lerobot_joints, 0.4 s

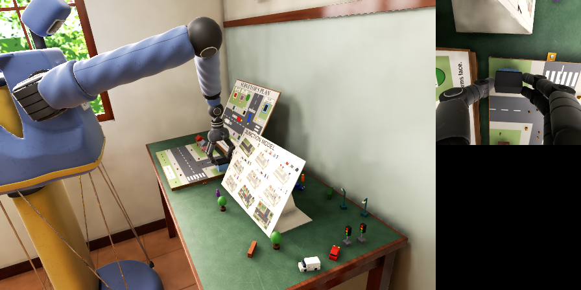R joints 107 16 -128 105 -55 7 -9, 714 -38 80, 1 -2 -100, -100 -7 0, 50, tips 0 -36 176, 15 36 178, -15 36 178. Torso joints 765. Base. Camera 384 -1256 702, 23 89 -39, 95 -29 -10
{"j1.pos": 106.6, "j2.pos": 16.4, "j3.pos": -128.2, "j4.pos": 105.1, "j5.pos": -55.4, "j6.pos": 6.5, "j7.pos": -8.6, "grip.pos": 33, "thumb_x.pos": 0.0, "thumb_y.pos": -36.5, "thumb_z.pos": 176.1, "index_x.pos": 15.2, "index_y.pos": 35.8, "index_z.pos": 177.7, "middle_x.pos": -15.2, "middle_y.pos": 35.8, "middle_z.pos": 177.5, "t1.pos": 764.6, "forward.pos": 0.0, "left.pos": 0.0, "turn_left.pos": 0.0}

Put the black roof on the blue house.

{"j1.pos": 106.5, "j2.pos": 16.4, "j3.pos": -128.3, "j4.pos": 105.1, "j5.pos": -55.4, "j6.pos": 6.4, "j7.pos": -8.7, "grip.pos": 38, "thumb_x.pos": 0.0, "thumb_y.pos": -41.3, "thumb_z.pos": 176.4, "index_x.pos": 15.2, "index_y.pos": 40.6, "index_z.pos": 177.9, "middle_x.pos": -15.2, "middle_y.pos": 40.6, "middle_z.pos": 177.7, "t1.pos": 764.5, "forward.pos": 0.0, "left.pos": -0.1, "turn_left.pos": 0.0}
